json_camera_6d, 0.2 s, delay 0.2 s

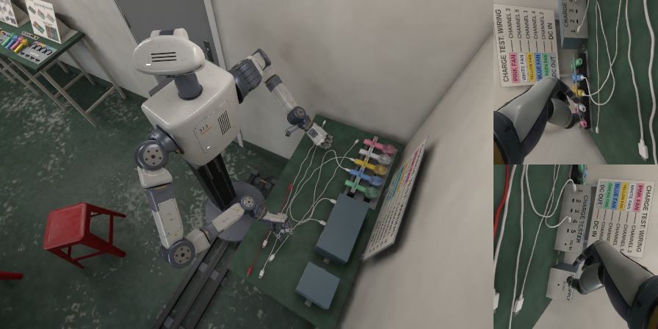R 166 307 1084, 37 93 8, 93 -37 -1, 12, tips 15 27 124, 15 66 125, 6 43 74, -10 40 66, -21 39 60. L 413 -109 1293, 80 18 57, -23 -78 58, 9, tips 15 -29 124, 15 -64 125, 6 -43 74, -10 -40 66, -21 -39 60. Base. Camera 1214, -11 -50 -86
{"right": {"position": [0.166, 0.307, 1.084], "rotation": [-0.025, -0.078, 0.997, 0.929, -0.370, -0.006], "gripper": 0.012, "thumb": [0.015, 0.027, 0.124], "index": [0.015, 0.066, 0.125], "middle": [0.006, 0.043, 0.074], "ring": [-0.010, 0.040, 0.066], "little": [-0.021, 0.039, 0.060]}, "left": {"position": [0.413, -0.109, 1.293], "rotation": [-0.551, 0.595, 0.585, -0.232, -0.783, 0.577], "gripper": 0.009, "thumb": [0.015, -0.029, 0.124], "index": [0.015, -0.064, 0.125], "middle": [0.006, -0.043, 0.074], "ring": [-0.010, -0.040, 0.066], "little": [-0.021, -0.039, 0.060]}, "base": [0.000, 0.000, 0.000]}

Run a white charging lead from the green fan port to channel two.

{"right": {"position": [0.123, 0.348, 1.068], "rotation": [0.131, -0.094, 0.987, 0.983, -0.119, -0.142], "gripper": 0.012, "thumb": [0.015, 0.027, 0.124], "index": [0.015, 0.066, 0.125], "middle": [0.006, 0.044, 0.074], "ring": [-0.010, 0.041, 0.066], "little": [-0.021, 0.039, 0.060]}, "left": {"position": [0.402, -0.139, 1.313], "rotation": [-0.416, 0.744, 0.522, -0.516, -0.666, 0.539], "gripper": 0.010, "thumb": [0.015, -0.029, 0.125], "index": [0.016, -0.064, 0.125], "middle": [0.006, -0.044, 0.074], "ring": [-0.010, -0.041, 0.065], "little": [-0.021, -0.039, 0.060]}, "base": [0.000, 0.000, -0.001]}
